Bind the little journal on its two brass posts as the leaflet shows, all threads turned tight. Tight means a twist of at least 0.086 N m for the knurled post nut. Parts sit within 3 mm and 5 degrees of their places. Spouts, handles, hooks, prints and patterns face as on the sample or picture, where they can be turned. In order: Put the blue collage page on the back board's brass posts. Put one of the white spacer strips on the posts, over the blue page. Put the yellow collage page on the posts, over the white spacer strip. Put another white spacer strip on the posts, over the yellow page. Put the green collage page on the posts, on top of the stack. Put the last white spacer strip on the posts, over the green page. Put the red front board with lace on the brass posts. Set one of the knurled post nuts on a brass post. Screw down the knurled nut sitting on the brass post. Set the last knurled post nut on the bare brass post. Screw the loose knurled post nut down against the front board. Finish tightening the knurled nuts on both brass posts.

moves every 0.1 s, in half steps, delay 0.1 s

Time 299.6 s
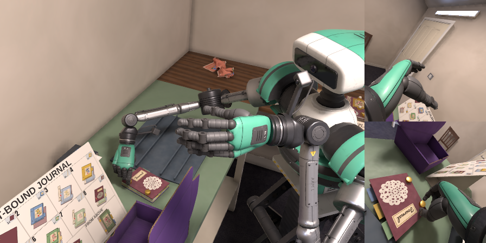C534 R463731494500600500499500400013t514527624i516564624m507545564r490542557l478542552e537673547 L511589391411511544546523586096t515512623i521394624m504394625r487393622l472396602e582669363

Rt501499500i499503501m500499506r500500504l501497503
Rm500500506r500500504l501498503
Rt501502500i499499500m499499507r500498507l501498506
Rt501504500i500496500
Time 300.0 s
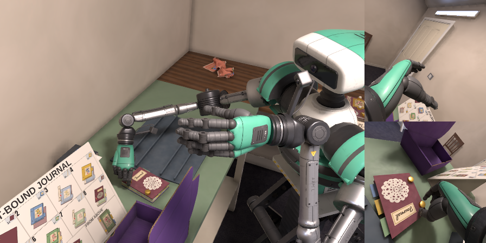C534 R463731494500600500505500400014t514526624i515567625m507544569r490542560l478539555e536673545 L511589391411511545546523586096t515512623i521394624m504394625r487393622l472396602e582669363

R503498501
Rt500503500i500496500m500500501
Rt500503500i500496500
R500500500500502500500i500495500
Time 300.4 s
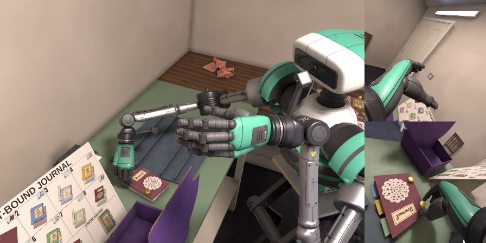C534 R463731494499600500504500400008t515530624i515563625m506543574r490540566l478539559e536673546 L511589391411511545546523586096t515512623i521394624m504394625r487393622l472396602e582669363

Rt500499500i500499500
R501502502500504500500t501504499i501495498m500500499
R501504502500510500500t501509498i502491497m500500497r500500497l501501498
R499504503500524500500t501512497i502488496
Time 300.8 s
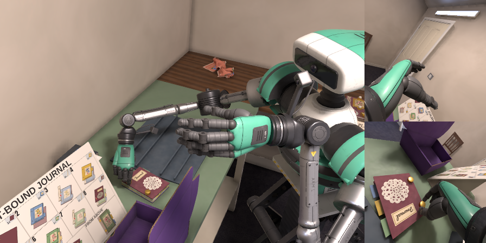C534 R463731494500600500503500400007t515530624i515562626m506543574r490540566l478539559e537673546 L511589391411511545546523586096t515512623i521394624m504394625r487393622l472396602e582669363

R500504504500542500500m500500497l501501497
R501506506502568499500t501512496i501488496m500500497r500500497
R501506506502586499500t502511497m500500497l500500498e540500565
R502506504500592500500i502487496m500500497r500500497l500500498
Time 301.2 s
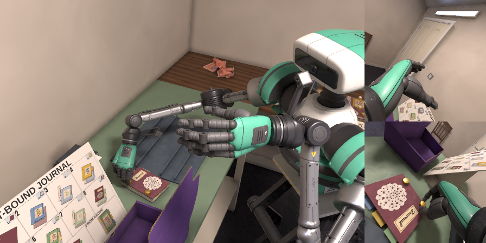C534 R463732494500600501474501404005t514533624i516562625m506544570r490540562l479540556e542675553 L511589391411511545546523586096t515512623i521394624m504394625r487393622l472396602e582669363

R503506501498592501500e535512533
R503506501500594500500m500500497r500501497l500501498
R502506499500596500500
R502506499500596500500m500500497r500501497l500501498
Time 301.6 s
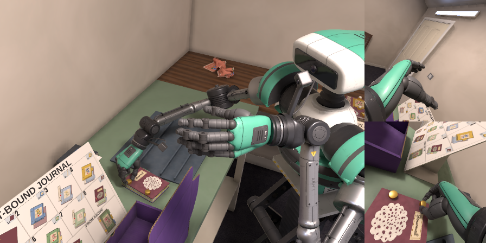C534 R464732494500600500420501440005t515533624i516562625m506544567r490540559l478540554e548676561 L511589391411511545546523586096t515512623i521394624m504394625r487393622l472396602e582669363

R501506497500598500500
R499506498500598500500m500501498r500501498l500501498
R499506498502594499500
R497506499502578499500
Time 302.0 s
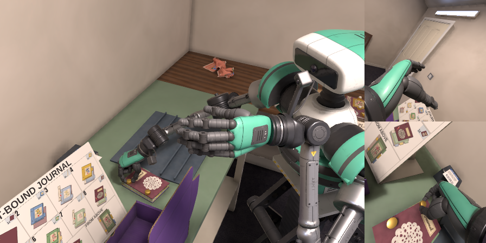C534 R463731494500600499400500504005t515533624i516562625m506544564r490541557l478541552e549683554 L511589391411511545546523586096t515512623i521394624m504394625r487393622l472396602e582669363

R497506499502558499500
R498506501502532499500
R500506500
hold
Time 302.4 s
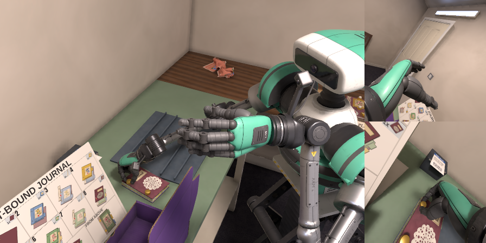C534 R463731494500600500410500544006t514532624i516560625m506545563r490542556l478542551e546687543 L511589391411511545546523586096t515512623i521394624m504394625r487393622l472396602e582669363

hold
R500504500t502506498i501494498
R500502500500498500500t499500500i500499500
R500498500500494500500t500499500i500501500
R502494499499488498500t500499500i500502500
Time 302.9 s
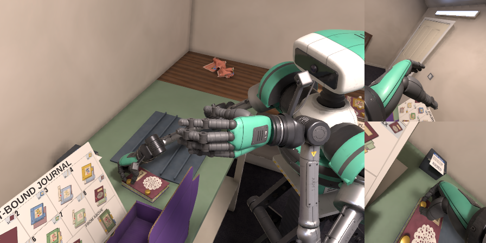C534 R463731494500600500410500544008t514530624i516561625m506545563r490542556l478542551e546687543 L511589391411511545546523586096t515512623i521394624m504394625r487393622l472396602e582669363

R504494498499472498500t501498500i500502500
R504496500500452500500t501497500i500502500
R506498503500422500500t500497500i500503500
R505500506500400500500
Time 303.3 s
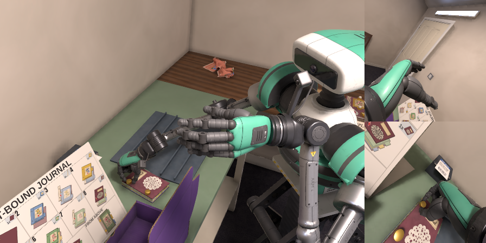C534 R463731493501600500402501520012t514528624i516564625m506545563r490542556l478542551e547686548 L511589391411511545546523586096t515512623i521394624m504394625r487393622l472396602e582669363

R504498507498394501500
R502498504498398501500e496448549
R499496503498402501500
R497496504498406501500
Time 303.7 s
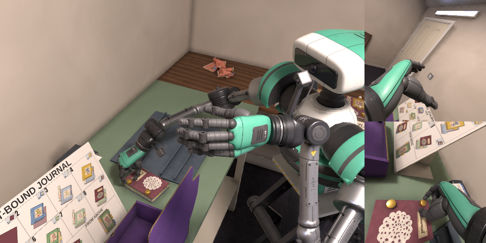C534 R464731494501600501410501456014t514527624i516567625m506545563r490542556l478542551e549678560 L511589391411511545546523586096t515512623i521394624m504394625r487393622l472396602e582669363

R497498504497408499500i500498499
R496498502499404498500
R496498497498402501500
R499502494498414501500i500498500
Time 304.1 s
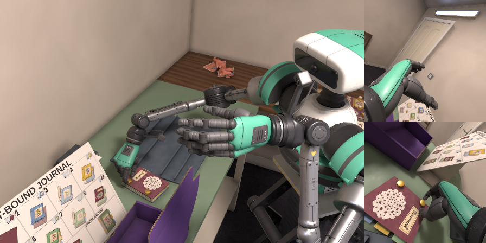C534 R463731495501600501465501406014t514527624i516567625m506545563r490542556l478542551e544674557 L511589391411511544546523586096t515512623i521394624m504394625r487393622l472396602e582669363

R499504494498434501500
R500502496500462500500i500501500m500499504r500500503l501498502
R501500497500484500500t501499500i500502500m500500506r500499504l500499503
Rm500500505r500498508l501498506
